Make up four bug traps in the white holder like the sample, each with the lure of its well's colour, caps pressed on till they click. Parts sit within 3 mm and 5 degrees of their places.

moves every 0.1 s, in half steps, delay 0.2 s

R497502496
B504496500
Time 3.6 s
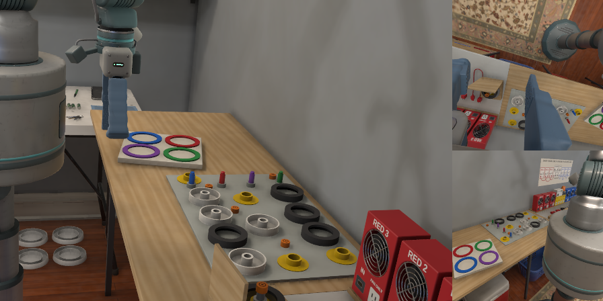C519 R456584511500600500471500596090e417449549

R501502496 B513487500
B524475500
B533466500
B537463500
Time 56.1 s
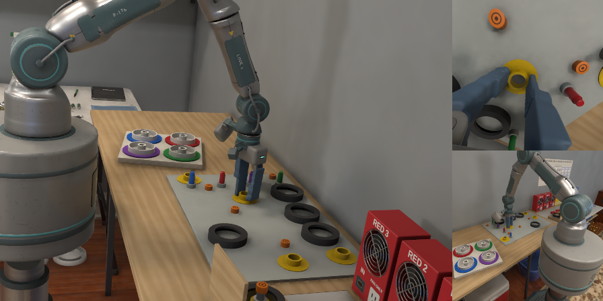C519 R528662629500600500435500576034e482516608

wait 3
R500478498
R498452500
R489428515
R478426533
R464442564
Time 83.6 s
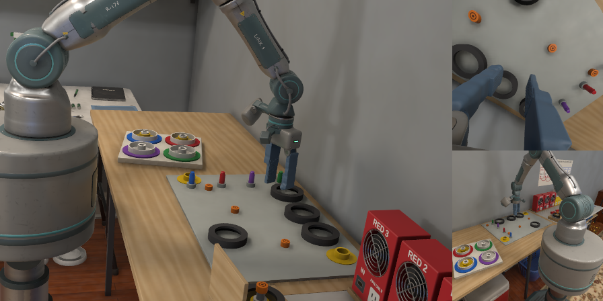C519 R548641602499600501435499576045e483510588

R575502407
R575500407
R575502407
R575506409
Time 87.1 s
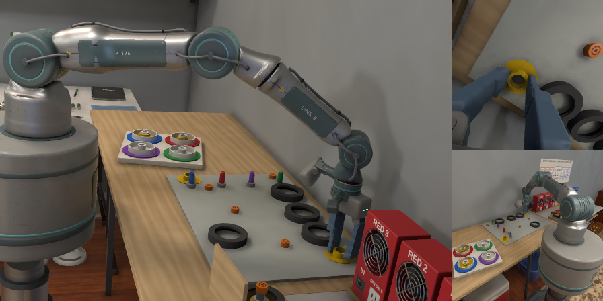C519 R583661562500600500435500576034e500553567

R472430532
R455442558
R438466578
R428486588
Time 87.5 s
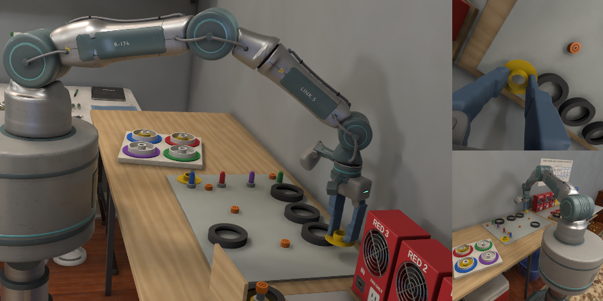C519 R578647568500600500435501576034e497537571

R427494591
R427500591
R427502591
R427502593
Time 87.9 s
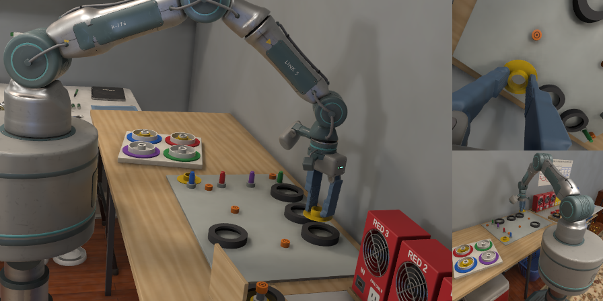C519 R564645586500600499435501576034e490522580

R427500593
R427500591
R427502591
R429502590
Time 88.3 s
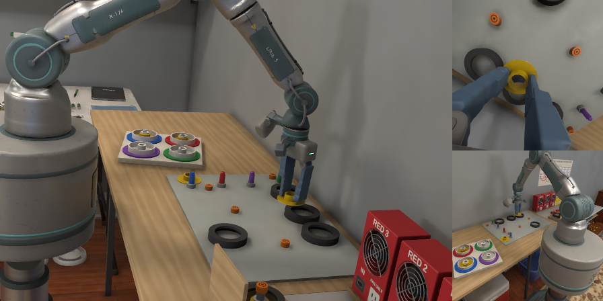C519 R549645605500600499435501576034e484513591

R429502590
R427500591
R427502593
R427500593
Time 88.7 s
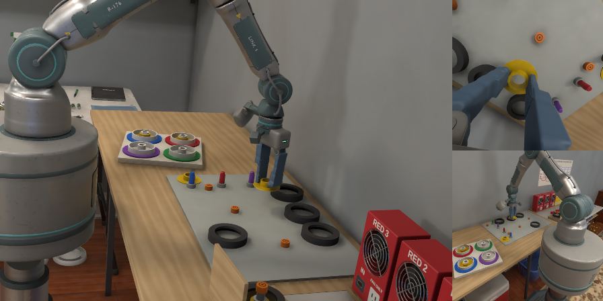C519 R536645621500600499435501576034e478507602

R427502591
R427500591
R427502591
R427500591
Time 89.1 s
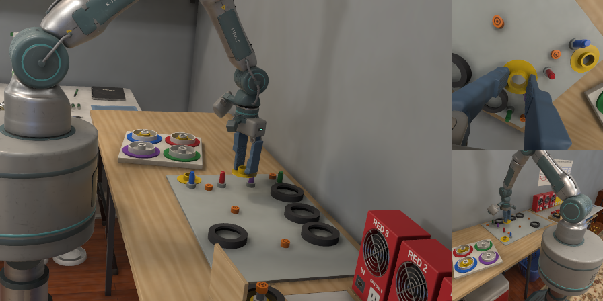C519 R521645640500600499435501576034e470504613

R427500591
R427500591
R427502591
R427502591
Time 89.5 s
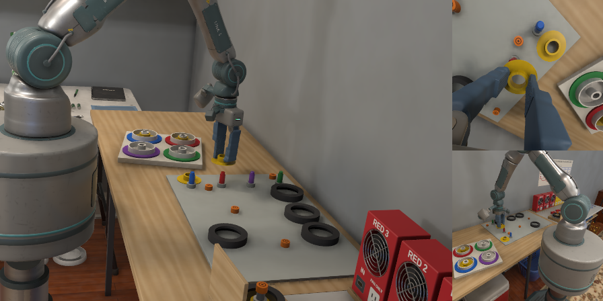C519 R507645659500600499436501576034e462502624

R427502591
R427504591
R428508588
R435518581
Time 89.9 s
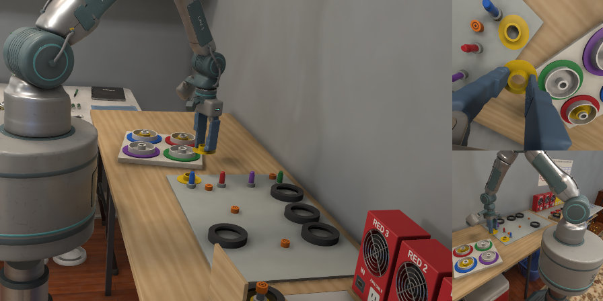C519 R492645677500600499436501576034e453502635

R447526568
R467528539
R487522515
R498512498
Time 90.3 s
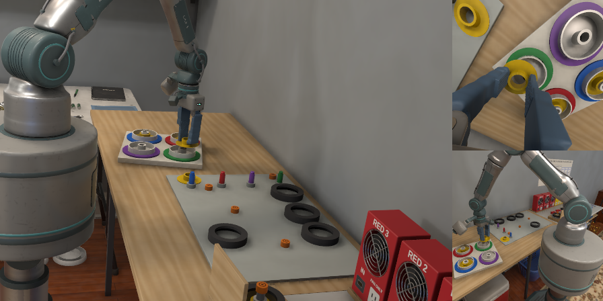C519 R479650694500600499435501576034e448506644

R499506496502500502500
hold
hold
hold
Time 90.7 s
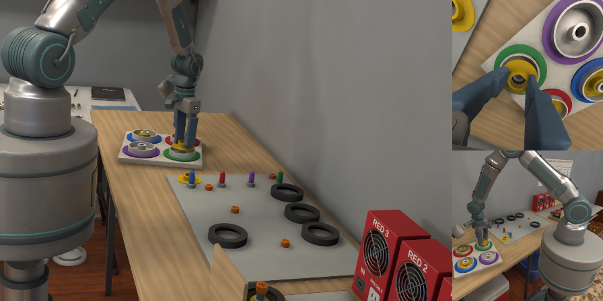C519 R479651694500600500435500576034e448507644

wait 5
R499502494
R498504492
R498504492
R499504494
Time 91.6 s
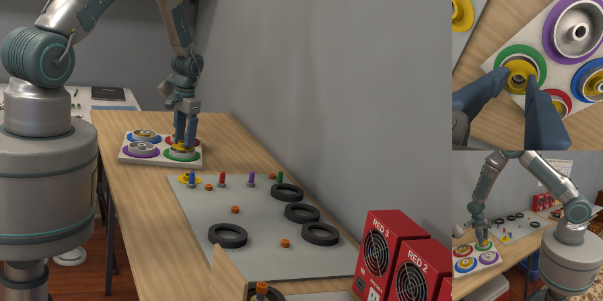C519 R479652694500600500435500576034e449507644

R499506496
R500508498
R500510498
R500510498
